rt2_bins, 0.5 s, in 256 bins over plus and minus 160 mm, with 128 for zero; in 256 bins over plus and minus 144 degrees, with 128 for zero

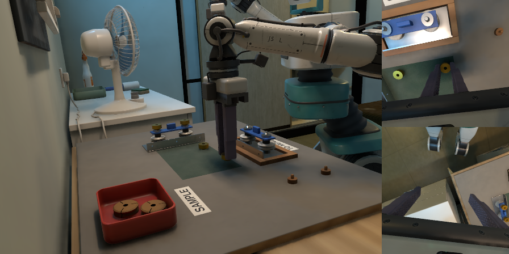R 372 8 253, 0 0 -100, 0 100 0, 128. L 337 531 46, 1 0 -100, -46 89 0, 25. Base. Camera 295 1189 273, 17 -95 -24, -98 -16 -8

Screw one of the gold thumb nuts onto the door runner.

0 128 128 128 128 128 128 0 105 114 172 128 128 156 255 128 128 128
